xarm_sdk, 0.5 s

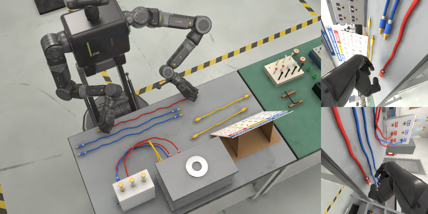R 322 -148 31, -2 -71 -71, 100 -3 0, 12, tips 17 28 106, 18 66 107, 6 43 74, -10 40 66, -21 39 60. L 336 402 32, 2 71 -71, -100 3 0, 12, tips 17 -28 106, 17 -66 108, 6 -44 74, -10 -40 66, -21 -39 59. Base. Camera 1213 -183 1745, -45 19 -87, 41 91 -1
right.set_servo_cartesian([321.8, -147.9, 30.7, -179.9, 44.9, 88.2])
right.set_gripper_position(103)
right.move_thumb(17.3, 28.0, 106.4)
right.move_index(17.7, 66.1, 107.5)
right.move_middle(5.9, 43.3, 74.0)
right.move_ring(-10.1, 40.3, 66.4)
right.move_little(-21.0, 39.4, 59.6)
left.set_servo_cartesian([336.1, 402.4, 32.5, -179.8, 45.0, -91.4])
left.set_gripper_position(106)
left.move_thumb(16.8, -28.0, 106.3)
left.move_index(17.4, -66.2, 107.9)
left.move_middle(5.9, -43.6, 74.2)
left.move_ring(-9.5, -40.3, 65.6)
left.move_little(-21.1, -39.1, 59.4)
base.move(0.0, 0.0, 0.0)

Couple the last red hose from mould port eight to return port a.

right.set_servo_cartesian([321.7, -148.2, -0.9, -179.4, 45.1, 89.1])
right.set_gripper_position(106)
right.move_thumb(17.3, 27.9, 106.4)
right.move_index(16.8, 66.3, 107.4)
right.move_middle(5.8, 43.4, 74.4)
right.move_ring(-10.2, 40.4, 65.8)
right.move_little(-20.7, 39.4, 59.8)
left.set_servo_cartesian([336.2, 402.2, 0.1, -180.3, 45.3, -92.3])
left.set_gripper_position(109)
left.move_index(17.8, -66.2, 107.8)
left.move_middle(5.8, -43.8, 74.5)
left.move_little(-21.4, -39.4, 58.9)
base.move(-0.1, 0.0, 0.0)
